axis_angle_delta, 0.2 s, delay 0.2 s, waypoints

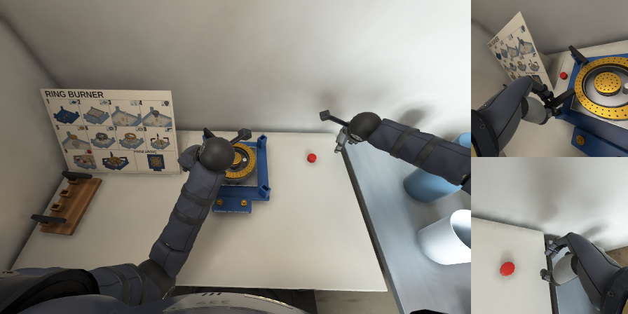R 623 -317 94, -1 0 -100, 90 -44 -1, 32, tips 15 23 124, 24 70 125, 7 71 126, -10 40 66, -22 39 60. L 442 141 137, -2 2 -100, -66 -75 0, 6, tips 15 -36 124, 23 -57 125, 6 -57 125, -10 -43 56, -22 -42 51. Base. Head 6 54. Camera 123 7 673, 58 6 -81, 10 -100 0

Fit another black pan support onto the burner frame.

right position: -0.1 0.1 0.0; gripper: 3.2; thumb: 0.0 -0.1 0.0; index: 0.0 0.1 0.0; middle: 0.1 0.0 0.0; ring: 0.0 0.0 0.0; little: 0.0 0.1 0.0
left position: 0.0 0.0 -1.6; rotation: 0.93 -0.35 -0.12 0.2; gripper: 0.0; thumb: 0.2 -2.5 -1.1; index: -0.3 1.3 -0.6; middle: -0.1 1.3 -0.7; ring: 0.0 0.0 0.0; little: 0.1 0.1 0.1
base: 0.0 0.0 0.0
head: -0.8 0.0
